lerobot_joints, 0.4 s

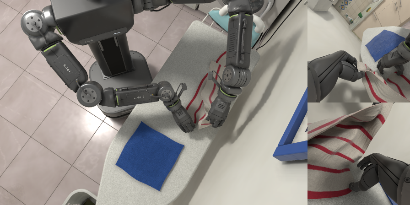R joints 63 -13 -87 68 13 -63 86, 534 244 900, 21 26 -94, 95 17 26, 50, tips 13 9 104, 17 72 105, 4 72 105, -11 72 102, -23 74 92. L joints -46 122 35 94 133 -37 -33, 562 299 1062, 5 -5 -100, -74 67 -7, 0, tips 14 -32 105, 17 -45 103, 4 -37 97, -11 -65 102, -23 -67 92. Torso joints 734. Camera 693 37 2003, -25 8 -96, 31 95 -1
{"right_j1.pos": 63.3, "right_j2.pos": -12.7, "right_j3.pos": -87.3, "right_j4.pos": 68.1, "right_j5.pos": 13.0, "right_j6.pos": -63.5, "right_j7.pos": 86.4, "right_grip.pos": 62, "right_thumb_x.pos": 13.0, "right_thumb_y.pos": 9.1, "right_thumb_z.pos": 104.5, "right_index_x.pos": 17.2, "right_index_y.pos": 71.9, "right_index_z.pos": 105.5, "right_middle_x.pos": 3.5, "right_middle_y.pos": 72.1, "right_middle_z.pos": 104.8, "right_ring_x.pos": -10.7, "right_ring_y.pos": 71.9, "right_ring_z.pos": 102.0, "right_little_x.pos": -22.8, "right_little_y.pos": 73.8, "right_little_z.pos": 91.7, "left_j1.pos": -45.5, "left_j2.pos": 122.4, "left_j3.pos": 34.8, "left_j4.pos": 93.9, "left_j5.pos": 133.4, "left_j6.pos": -36.8, "left_j7.pos": -32.8, "left_grip.pos": 0, "left_thumb_x.pos": 14.3, "left_thumb_y.pos": -31.9, "left_thumb_z.pos": 104.6, "left_index_x.pos": 17.1, "left_index_y.pos": -44.6, "left_index_z.pos": 102.8, "left_middle_x.pos": 3.8, "left_middle_y.pos": -37.3, "left_middle_z.pos": 97.5, "left_ring_x.pos": -10.7, "left_ring_y.pos": -65.1, "left_ring_z.pos": 102.2, "left_little_x.pos": -23.3, "left_little_y.pos": -67.0, "left_little_z.pos": 91.6, "t1.pos": 734.3}

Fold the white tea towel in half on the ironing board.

{"right_j1.pos": 62.1, "right_j2.pos": -8.3, "right_j3.pos": -87.8, "right_j4.pos": 76.6, "right_j5.pos": 11.5, "right_j6.pos": -67.3, "right_j7.pos": 87.9, "right_grip.pos": 66, "right_thumb_x.pos": 12.1, "right_thumb_y.pos": 6.3, "right_thumb_z.pos": 104.8, "right_index_x.pos": 17.4, "right_index_y.pos": 71.5, "right_index_z.pos": 105.5, "right_middle_x.pos": 3.6, "right_middle_y.pos": 71.4, "right_middle_z.pos": 104.8, "right_ring_x.pos": -10.6, "right_ring_y.pos": 72.1, "right_ring_z.pos": 102.0, "right_little_x.pos": -22.9, "right_little_y.pos": 73.0, "right_little_z.pos": 91.7, "left_j1.pos": -45.5, "left_j2.pos": 122.5, "left_j3.pos": 34.8, "left_j4.pos": 94.0, "left_j5.pos": 133.4, "left_j6.pos": -36.8, "left_j7.pos": -32.8, "left_grip.pos": 0, "left_thumb_x.pos": 15.5, "left_thumb_y.pos": -41.1, "left_thumb_z.pos": 101.5, "left_index_x.pos": 17.5, "left_index_y.pos": -36.1, "left_index_z.pos": 98.5, "left_middle_x.pos": 4.5, "left_middle_y.pos": -37.2, "left_middle_z.pos": 97.4, "left_ring_x.pos": -10.6, "left_ring_y.pos": -65.2, "left_ring_z.pos": 101.7, "left_little_x.pos": -23.2, "left_little_y.pos": -67.1, "left_little_z.pos": 91.6, "t1.pos": 734.2}
